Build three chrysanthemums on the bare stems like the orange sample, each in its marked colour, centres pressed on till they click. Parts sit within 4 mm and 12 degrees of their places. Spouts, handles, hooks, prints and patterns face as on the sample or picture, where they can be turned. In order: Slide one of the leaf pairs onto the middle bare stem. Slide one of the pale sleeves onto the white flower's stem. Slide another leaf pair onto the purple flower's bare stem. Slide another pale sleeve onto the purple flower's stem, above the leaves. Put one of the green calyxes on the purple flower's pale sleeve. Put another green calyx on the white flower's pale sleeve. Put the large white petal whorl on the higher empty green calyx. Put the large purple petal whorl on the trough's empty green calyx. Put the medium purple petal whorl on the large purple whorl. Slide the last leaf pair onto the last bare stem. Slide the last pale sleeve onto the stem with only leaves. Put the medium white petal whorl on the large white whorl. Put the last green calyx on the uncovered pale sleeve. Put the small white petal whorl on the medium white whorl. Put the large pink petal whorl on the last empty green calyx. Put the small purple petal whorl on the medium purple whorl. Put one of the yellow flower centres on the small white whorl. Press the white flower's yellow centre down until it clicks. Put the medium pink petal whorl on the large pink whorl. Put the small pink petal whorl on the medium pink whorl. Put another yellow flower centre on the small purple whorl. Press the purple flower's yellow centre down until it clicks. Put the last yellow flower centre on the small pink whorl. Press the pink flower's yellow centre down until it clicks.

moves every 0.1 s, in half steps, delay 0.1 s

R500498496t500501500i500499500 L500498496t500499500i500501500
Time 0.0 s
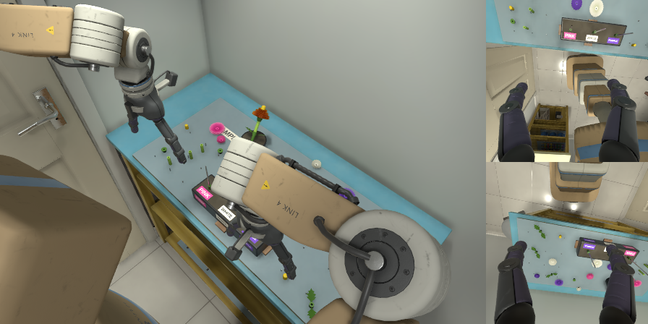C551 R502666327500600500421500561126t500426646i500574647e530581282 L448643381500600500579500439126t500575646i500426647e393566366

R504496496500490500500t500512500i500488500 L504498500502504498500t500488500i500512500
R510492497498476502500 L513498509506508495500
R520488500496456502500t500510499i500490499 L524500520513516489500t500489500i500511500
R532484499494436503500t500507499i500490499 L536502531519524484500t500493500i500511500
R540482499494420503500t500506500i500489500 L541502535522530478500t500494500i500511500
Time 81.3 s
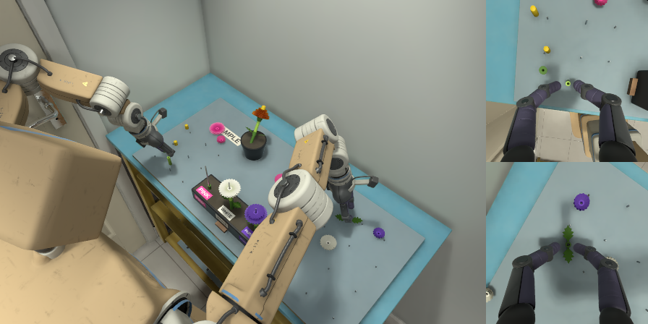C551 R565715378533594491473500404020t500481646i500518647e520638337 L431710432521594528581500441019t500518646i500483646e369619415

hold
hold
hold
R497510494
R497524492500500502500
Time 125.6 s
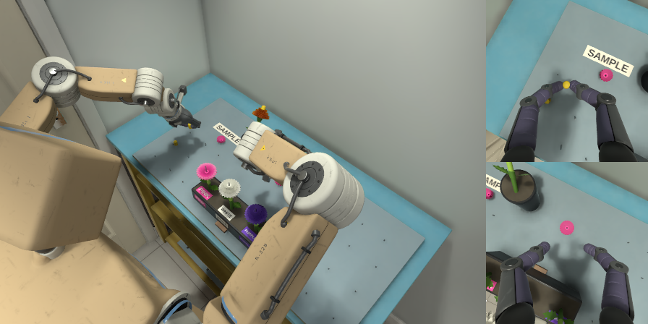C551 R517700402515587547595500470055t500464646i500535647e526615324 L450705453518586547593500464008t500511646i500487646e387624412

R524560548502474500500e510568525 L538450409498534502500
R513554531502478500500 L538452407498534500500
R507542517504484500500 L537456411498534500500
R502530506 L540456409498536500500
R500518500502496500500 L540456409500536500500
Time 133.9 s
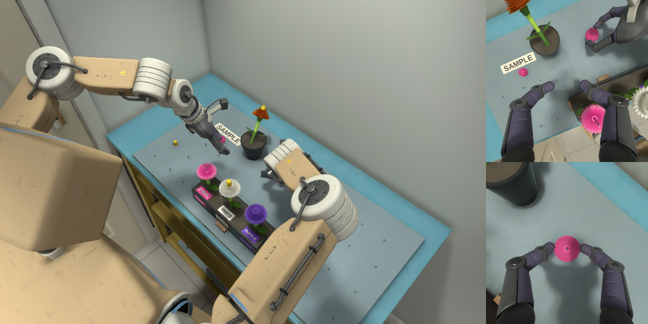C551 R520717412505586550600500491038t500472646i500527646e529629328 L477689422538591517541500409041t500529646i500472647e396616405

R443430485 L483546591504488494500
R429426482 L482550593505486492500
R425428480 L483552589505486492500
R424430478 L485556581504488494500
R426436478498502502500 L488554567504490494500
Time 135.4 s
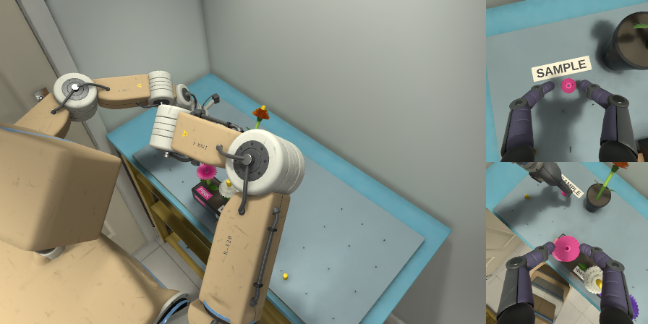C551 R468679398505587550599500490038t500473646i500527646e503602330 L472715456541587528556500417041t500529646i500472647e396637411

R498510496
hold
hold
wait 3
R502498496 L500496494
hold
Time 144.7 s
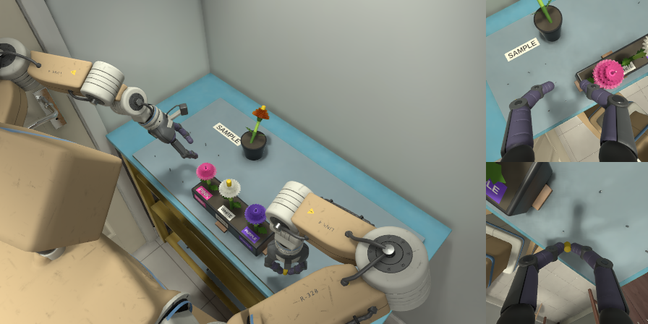C551 R518712338500600500599500489007t500489646i500512647e547620298 L454690420548587515531500405041t500529646i500471647e368615413

R477404532500510500500e463430511 L450538576502494500500
R470404546498510500500e452424522 L449542578500494500500
R464408551498510500500e445434532 L450544576500492500500
R459418559500510500500e445448540 L452544574500492500500
R457426563500510500500e434448543 L454544572502494500500
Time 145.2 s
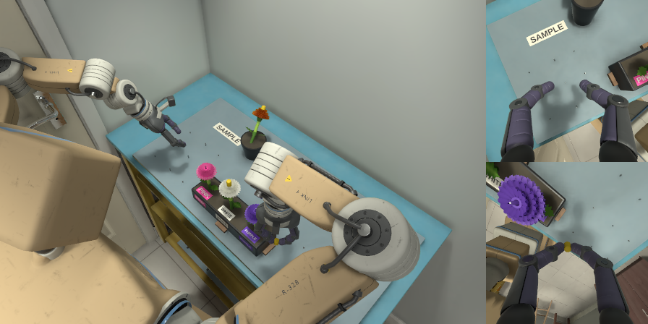C551 R510688349500600500598500479007t500489646i500512647e535603303 L441701440546587518536500407041t500529646i500471647e357624417

R459440563500510500500e432458545 L461544563502494500500
R461452559500508500500e438472545 L466544553502494500500
R468474550502506500500 L475538538
R475494536502504500500 L484532525500496500500
R486508519 L493524509
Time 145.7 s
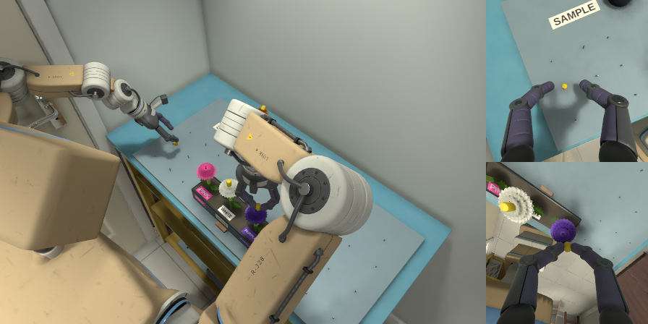C551 R501679364501600500596499473007t500489646i500512647e521597313 L433712453545587520540500408041t500529646i500471647e354631418

R496510504500502500500 L498512500
R500506498 L500504496
hold
hold
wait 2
R502498496
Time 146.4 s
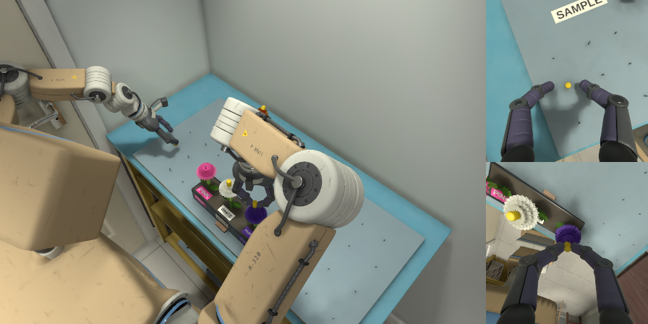C551 R500681365501600500596499472007t500489646i500512647e521598315 L433715454545587520541500409041t500529646i500471647e354633418

R504500494 L502494496
L504494494
R502500494
R500498494
hold
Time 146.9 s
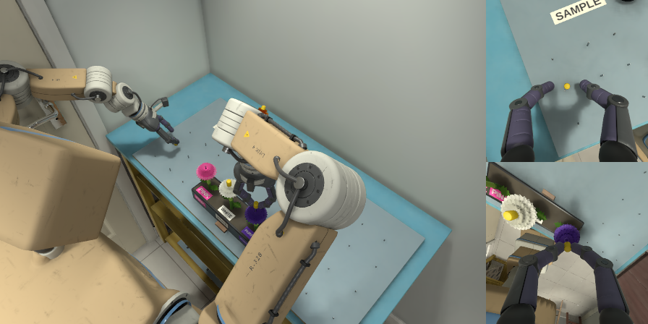C551 R501681365501600500596499472007t500489646i500512647e521598314 L434714453545587520541500409041t500529646i500471647e354632418

hold
R498502498
R498508498
R498512498
R500512496
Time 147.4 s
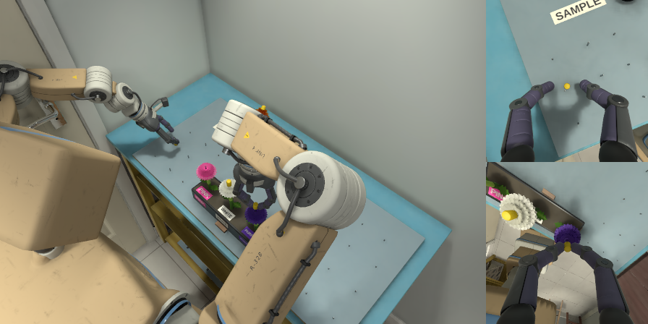C551 R500683365501600500596499472007t500489646i500512647e522599315 L434714453545587520541500409041t500529646i500471647e354632418

R500510496
R500510496
R500506498
hold
hold
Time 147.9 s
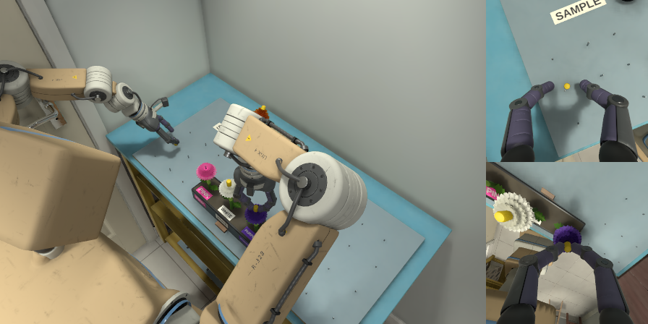C551 R500685365501600500596499472006t500489646i500512647e522600316 L434714453545587520541500409041t500529646i500471647e354632418

Rt500505498i500491496
R500500496502498502500t500502500i500496499
Rt500499500i500501500
R500498498500498500500t500497500i500503500
R500492498t500495500i500505500
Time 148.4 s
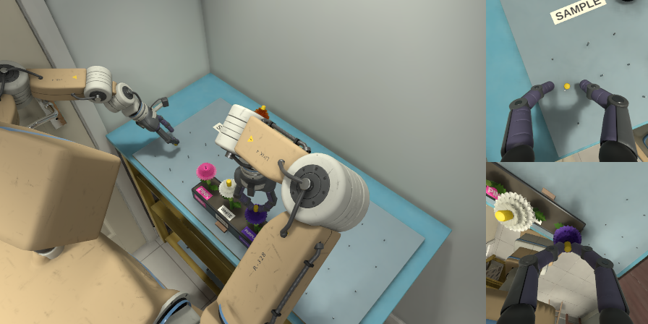C551 R501685365500600500596500473008t500488646i500513647e523600315 L434714453545587520541500409041t500529646i500471647e354632418

R498484496t500492500i500506500
R498478496
R500480496t500497500i500502500
R500488498i500500499
Rt500501500i500499500
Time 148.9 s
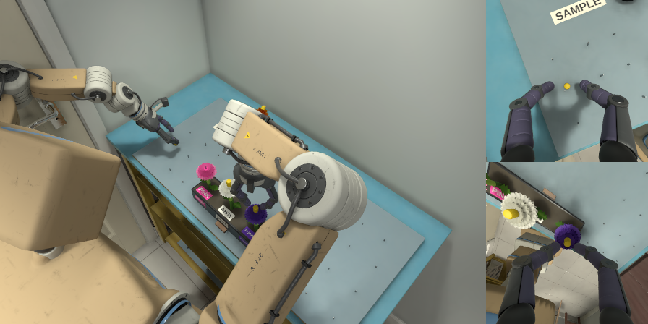C551 R500681365500600500596500473021t500481646i500519647e522598314 L434714453545587520541500409041t500529646i500471647e354632418

Ri500499500
hold
Rt500505500i500495500 L500498498t500494500i500505500
Ri500495500 L500506498
Rt500505500i500494500 L498516496t500494500i500505500
R502500496t500505500i500494500 L498522496t500495500i500505500
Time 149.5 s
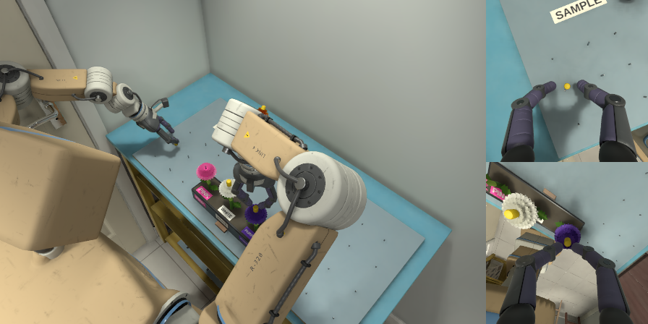C551 R500681365500600500596500473012t500486646i500514647e521598314 L434715454545587520541500409032t500524646i500475647e354633419

Rt500505500i500494500 L498524496t500499500i500501500
Rt500505500i500494500 L500522498t500491497i500512496
Rt500505500i500494500 L500518498t500499500i500503500
R500500496t500504499i500494498 L500512498t500493498i500509497
Rt500513493i500480489 L500506498t500503501i500497502
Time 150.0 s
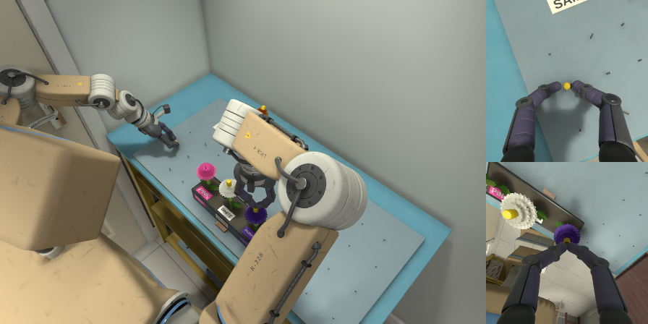C551 R501682364500600500596500473000t500493646i500507647e522598314 L433722453545587520541500409017t500517645i500484645e355637419

R500506496t500517491i500474485 Lt500503501
R500510498t500510495i500485492
R500514498t500502499i500496498
R498520498i500496499
R498524498t500513494i500481491 L500498498
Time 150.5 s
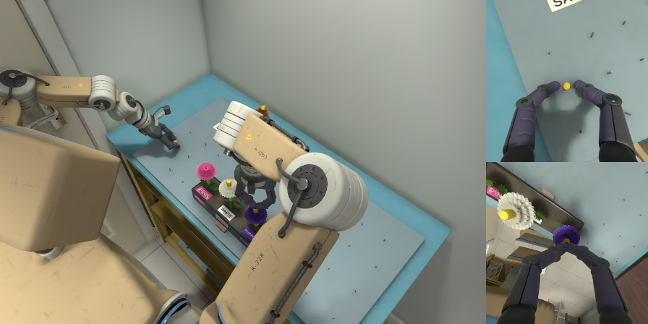C551 R501683364501600500596500473000t500493645i500505644e522599315 L433722453545587520541500409022t500520646i500481647e356637419

R498528498t500524485i500467479
Rt500529480i500460471 L500498498
hold
Rt500530481
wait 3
L500498500
hold
hold
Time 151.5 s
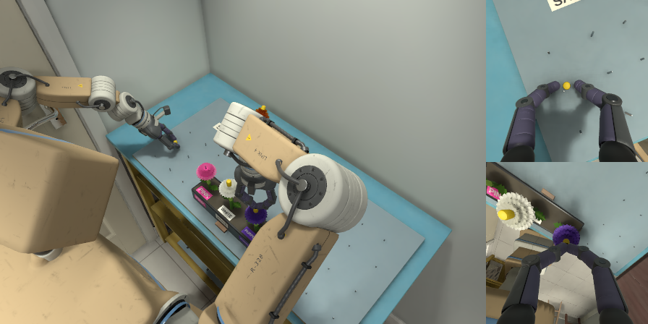C551 R501683364501600500596500473000t500494645i500505644e522599315 L433723453545587520541500409022t500520646i500481647e356637419

hold
R498512498t500525484i500465477 Lt500495500i500505500
R500498498t500504496i500489494 L500496498500498498500
R512476499506498500500t500478501i500521502 Lt500494500i500505500
R530454498512498497500t500467501i500533502 Lt500495500i500506500
R556448497518496495500i500532503 Lt500495500i500505500
R578458498523496494500 Li500503500
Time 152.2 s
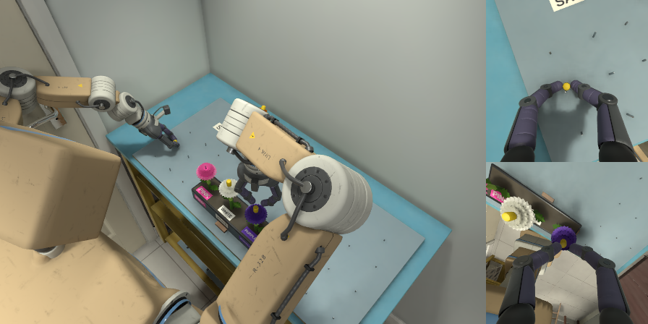C551 R504679365501600504597500474026t500476646i500519646e523597311 L433723454546586521542499409010t500513646i500486647e355637419

R590468501525496494500t500496500 Lt500496498i500505497
R592476502525496494500 L502496498t500494497i500510495
R586480501523494494500 L500484498t500495497
R574486500519496493500e526510458 L500466494t500494498i500510497
R558488501514498495500 L510450481502502500500i500509497
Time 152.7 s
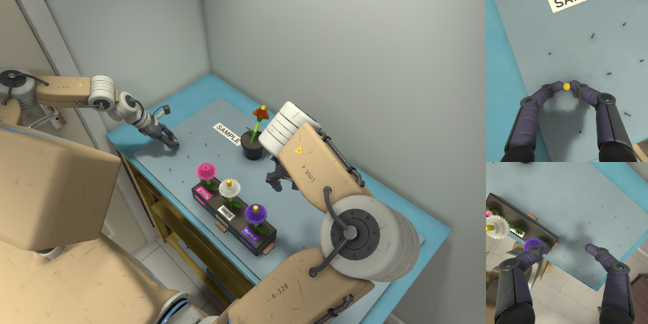C551 R528671367505597525598501479060t500461646i500538646e535598293 L434721453546586521542500409007t500512646i500488646e354636419

R546490500512498497500 L521440464500504502500
R530492500508498497500 L533434444500506502500
R518496499506498498500 L540432431500508500500
R506498498 L542434425500508500500
L542438423500508500500
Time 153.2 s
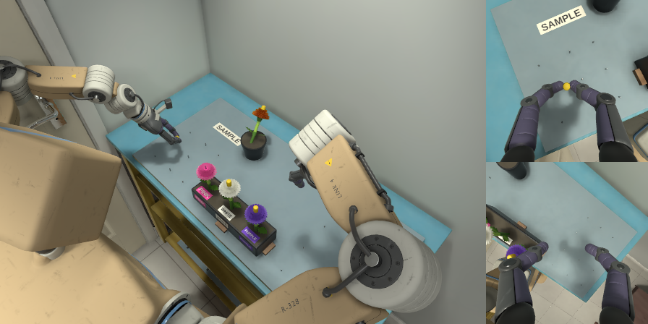C551 R537669367506594533598500481060t500461646i500538646e537600289 L440707443547586519538500407007t500512646i500488647e356628418

L544440423500506500500
L544444423498506500500e545458486
L547446422498508500500e550452480
L547446420500508500500e548458480
L547446418500508500500
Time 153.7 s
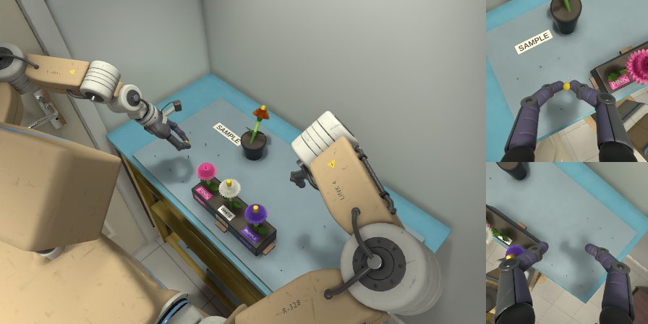C551 R537669367506594533598500481060t500461646i500538646e538600289 L453691422548586516531500405007t500512646i500488647e368615413

R498496498 L545450419500508500500
L542456425498508500500
L538466433498506500500
L530478446500504500500
L524492458500504500500
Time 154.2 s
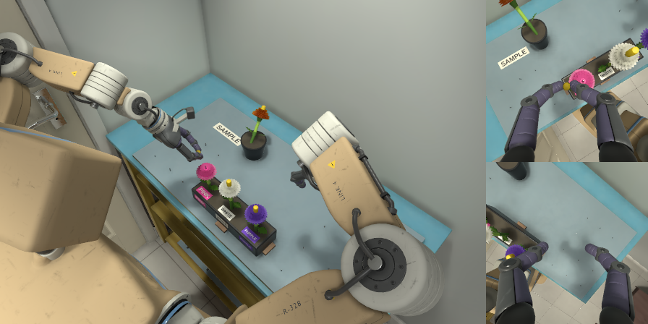C551 R537669367506594533598500481060t500461646i500538646e538600289 L464680403548587513526500403007t500512646i500488647e380607407

L512502475
L503508490
hold
hold
hold
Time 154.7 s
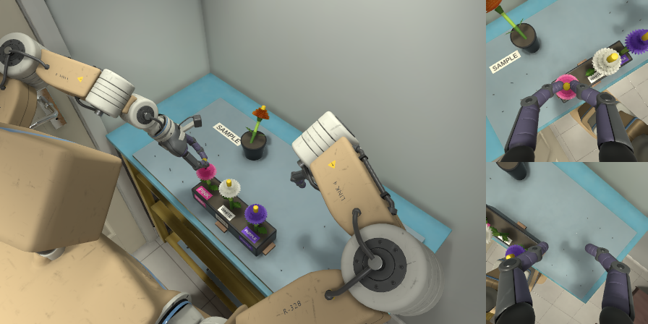C551 R537669367506594533598500481060t500461646i500538646e538600289 L467681398548587512524500403007t500512646i500488647e383608406

hold
hold
R496496500 L496498500
R494496502 L494500500
hold
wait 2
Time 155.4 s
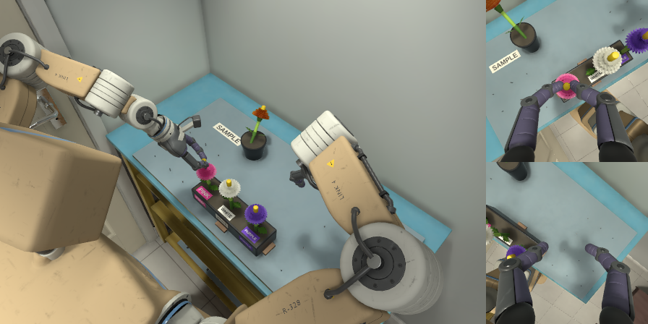C551 R537669368506594534598500481060t500461646i500538646e537600289 L467681398549587512524500403007t500512646i500488647e383608406

L498504498
L498510498
L498512498
L498510500
L498510500
L496510500
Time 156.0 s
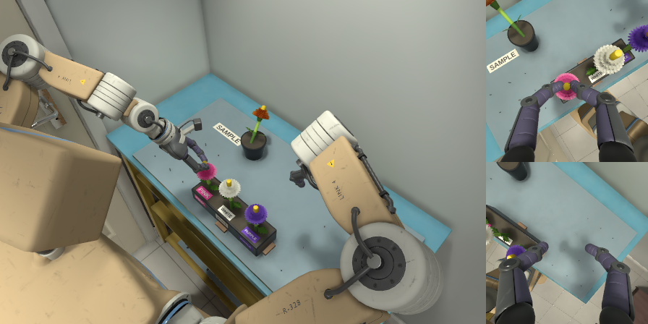C551 R537669367506594534598500481060t500461646i500538646e537600289 L467684398549587512524500403007t500512646i500488647e384609407

hold
hold
hold
Lt500497499i500504499
L496502498500498500500t500499500i500501500
Lt500502500i500498500
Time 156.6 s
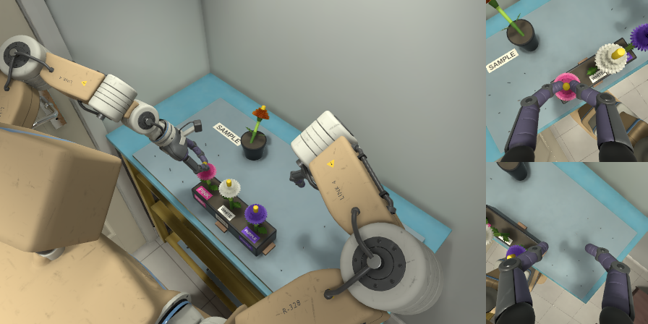C551 R537669367506594534598500481060t500461646i500538646e537600289 L467685398549586512524500403007t500511646i500488647e383610407

L498500498t500505500i500496500
L498494500t500508500i500494500
L496484500t500509500i500493500
L496480498t500508501i500493501
L496480498t500502500i500498500
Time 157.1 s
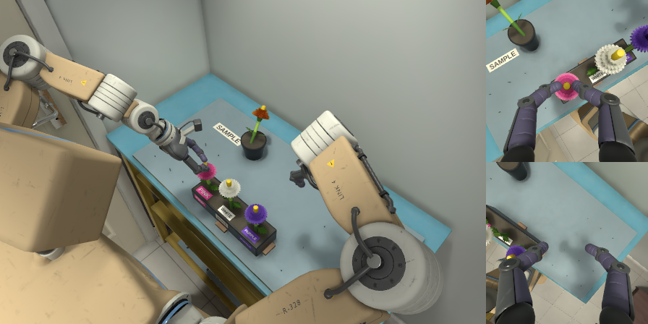C551 R537669368506594533598500481060t500461646i500538646e537600289 L467683399549586513525500403021t500519646i500482646e383609407

Lt500499500i500501500
Lt500498500i500502500
hold
Lt500499500
L498496498500500502500t500495500i500505500
L498496500497500510500
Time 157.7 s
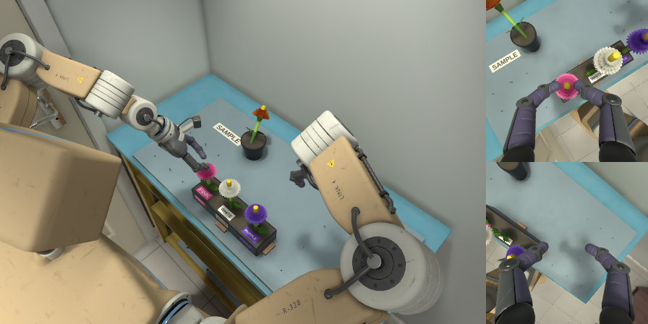C551 R537669368506594534598500481060t500461646i500538646e537600289 L467682398548587513525500403020t500518646i500482647e383608406

L500498500497500518500t500495500i500505500
L500498500494500524500t500495500i500505500
L500498498494500524500t500495500i500505500
L500498500494500524500t500495500i500505500
L500498500494500524500t500495500i500505500
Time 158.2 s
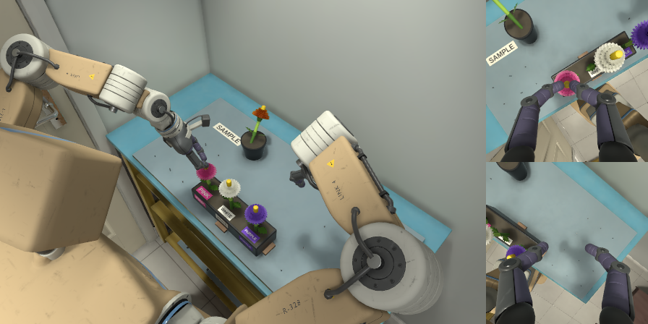C551 R537669367506594533598500481060t500461646i500538646e537600289 L467682398533594509525500403004t500510646i500490647e392606401

L498498500494500524500t500495500i500505500
L498500500496500522500t500496498i500506497
L498504498t500486493i500521489
L498508498500500504500t500484492i500524487
L496514498t500475485i500537475
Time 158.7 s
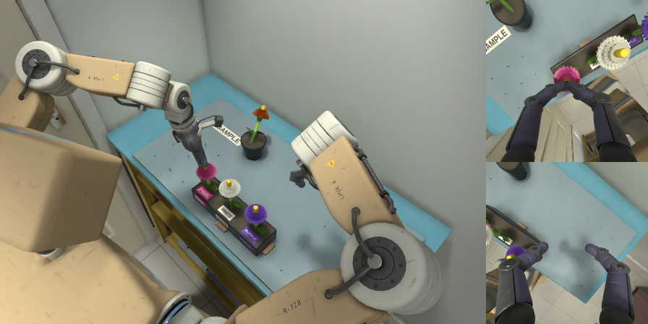C551 R537669367506594534598500481060t500461646i500538646e537600289 L467683399517598505525501403000t500505645i500493646e400605395

L496518498t500471480i500542467
L496524498
L496530498i500542468
L496530500498500502500
hold
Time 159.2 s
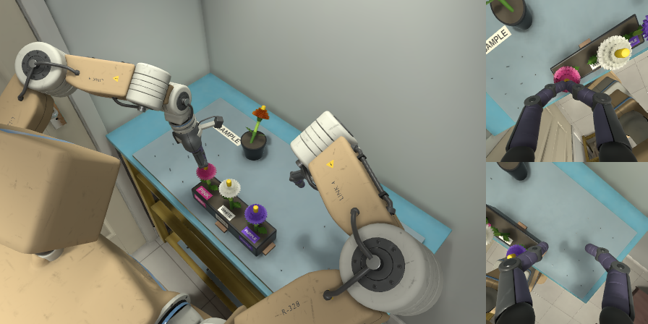C551 R537669367506594534598500481060t500461646i500538646e537600290 L467683398518598505525501403000t500505645i500493646e400606395

hold
L496530498
L496528498t500472482i500542469
L496516498t500485490i500528482
L494500500t500512499i500496497
L481480510500496498500t500528501i500472500
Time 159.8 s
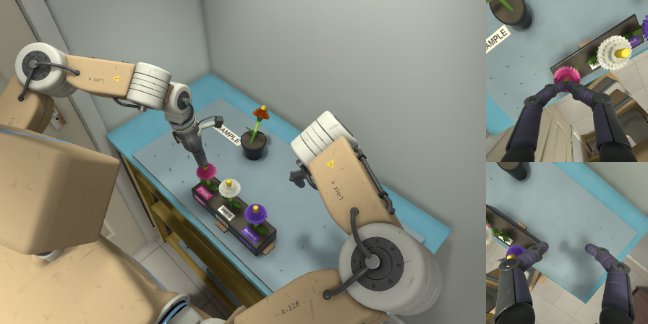C551 R537669368506594533598500481060t500461646i500538646e537600290 L467683399517598505525500403000t500505645i500493646e401606395

L464458523500490496500i500468502
L441454539502484494500t500523501
L427464552503482492500t500511500
L421476562503480492500t500506500
L420480566503480492500
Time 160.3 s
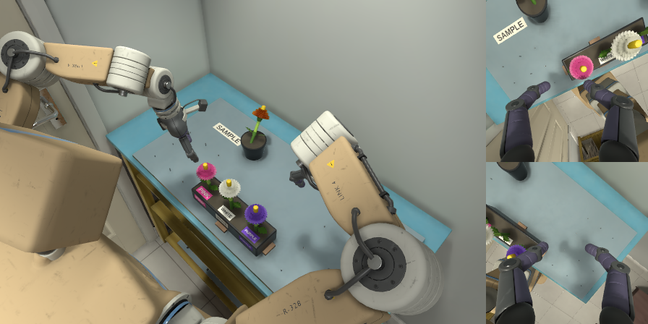C551 R537669367506594534598500481060t500461646i500538646e537600289 L455675408521597508536500407058t500537646i500463647e384601401

L421482564505480492500e420496522
L421484562504480494500e422498516
L421486562504480494500e425504514
L421488562504480494500e427510512
L427488558504482494500e435510507
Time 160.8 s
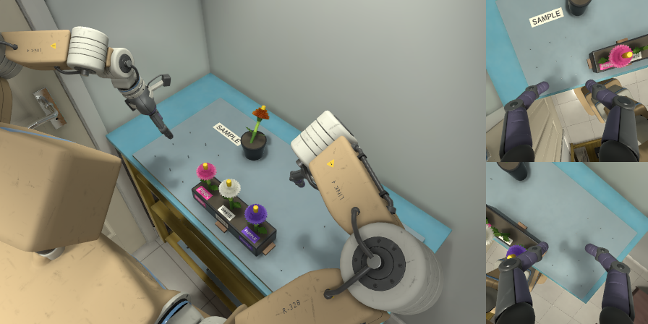C551 R537669367506594534598500481060t500461646i500538646e538600289 L435671425525596515552500415060t500538646i500462647e362602406

L436490549504484496500e448508504
L449492540502488496500e458502499
L462494529502490496500e470496494
L474496518e485496493
L485496511502496500500
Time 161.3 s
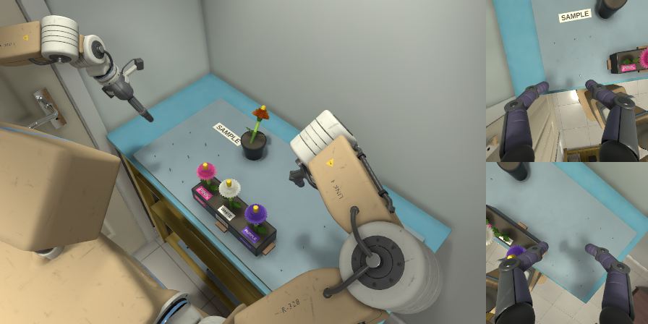C551 R536669368506594533598500481060t500461646i500538646e538600289 L422670436527594520561499421060t500538646i500462647e352602405

L494496503
hold
hold
L498498498
hold
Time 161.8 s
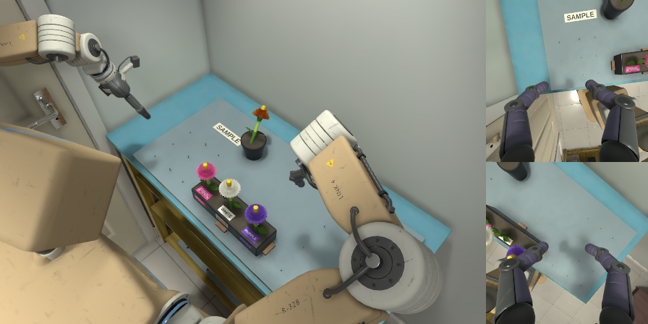C551 R536669368506594533598500481060t500461646i500538646e537600289 L421669438526594521563500422060t500538646i500462647e350602405

hold
hold
hold
hold
hold
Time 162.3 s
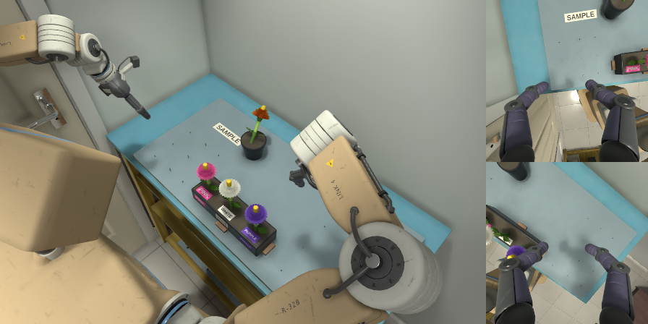C551 R536669368506594533598500481060t500461646i500538646e537600289 L420669438526594521563500422060t500538646i500462647e350602405

done
